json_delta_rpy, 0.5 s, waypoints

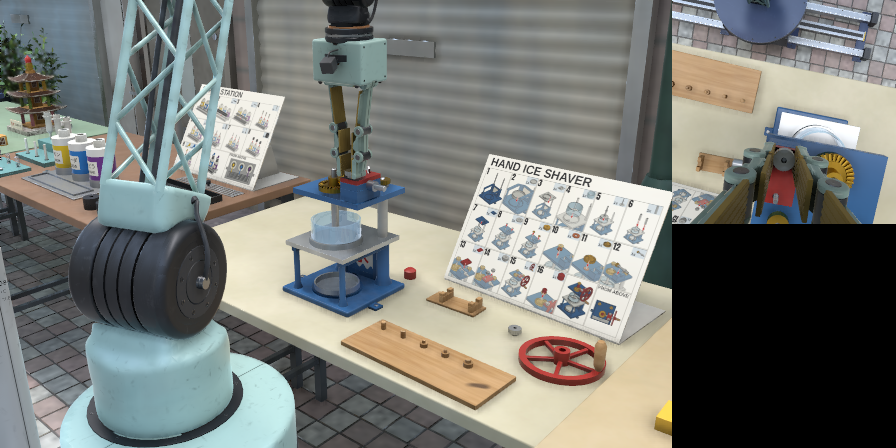R 233 -587 312, 0 0 -100, 100 5 0, 23. Base. Camera -679 415 686, 65 -68 -35, -73 -68 -3

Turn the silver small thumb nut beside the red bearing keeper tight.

{"arm": {"position": {"x": 0.4, "y": -0.4, "z": 0.3}, "rotation": {"roll": 0.0, "pitch": 0.0, "yaw": -47.3}, "grip": 0.08}, "base": {"forward": -0.5, "left": 0.0, "turn_left": 0.0}}
